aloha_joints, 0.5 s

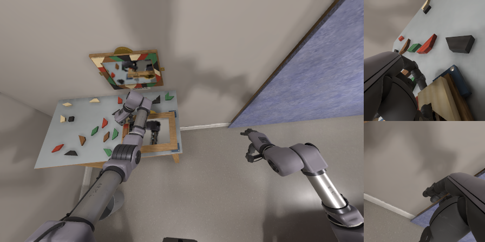R joints -7 56 128 -141 72 -148, 396 -305 140, 0 0 -100, 100 0 0, 96, tips 15 -12 123, 26 105 124, 5 106 125, -16 106 122, -40 102 103. L joints 40 1 41 -35 -105 102, 522 386 20, -25 0 -97, 32 -94 -8, 13, tips 15 -26 108, 22 -63 110, 5 -45 62, -12 -43 56, -28 -40 51. Torso joints 529. Base. Head 4 65. Camera 220 4 759, 42 3 -91, 7 -100 0
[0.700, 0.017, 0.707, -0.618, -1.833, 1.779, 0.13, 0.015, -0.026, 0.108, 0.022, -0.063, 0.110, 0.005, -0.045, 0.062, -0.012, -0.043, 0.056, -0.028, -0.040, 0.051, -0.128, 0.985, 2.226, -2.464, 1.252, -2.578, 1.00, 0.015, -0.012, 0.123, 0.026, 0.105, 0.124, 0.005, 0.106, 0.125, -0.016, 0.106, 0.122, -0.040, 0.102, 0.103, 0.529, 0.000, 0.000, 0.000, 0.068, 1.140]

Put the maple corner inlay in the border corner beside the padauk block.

[0.695, 0.013, 0.706, -0.619, -1.829, 1.786, 0.00, 0.018, -0.037, 0.104, 0.021, -0.051, 0.104, 0.005, -0.045, 0.062, -0.012, -0.043, 0.056, -0.028, -0.040, 0.051, -0.129, 0.986, 2.226, -2.463, 1.251, -2.577, 1.00, 0.015, -0.012, 0.123, 0.026, 0.105, 0.124, 0.005, 0.106, 0.125, -0.016, 0.106, 0.122, -0.040, 0.102, 0.103, 0.529, 0.000, 0.000, 0.000, 0.068, 1.140]
